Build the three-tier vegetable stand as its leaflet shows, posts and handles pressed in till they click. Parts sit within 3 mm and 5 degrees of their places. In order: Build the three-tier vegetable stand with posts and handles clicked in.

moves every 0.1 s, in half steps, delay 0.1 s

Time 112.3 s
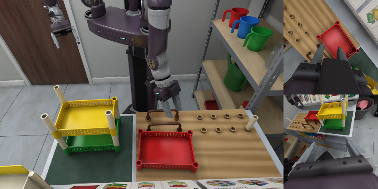C545 R402618461539559429409510459094e384515504 L533643362532587463426498433046e514525400

L616524507500464498500
L616524511500466498500
L612524513500466498500
L610522513500468500500
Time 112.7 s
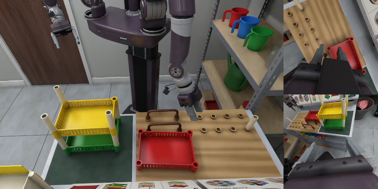C545 R402618461539559429409510459094e384515504 L558648363540587473446499416046e529531397

L612524515500468500500
L613524517500470498500
L609526520500472498500
L609526522500474498500
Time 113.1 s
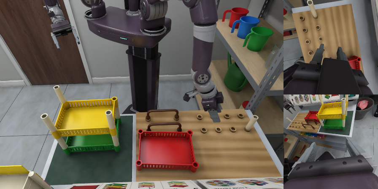C545 R402618461539559429409510459094e384515504 L582654365545588483466499406046e544538396

L609524524500476498500
L607524524500478500500
L605524524500478500500
L604524526500480498500
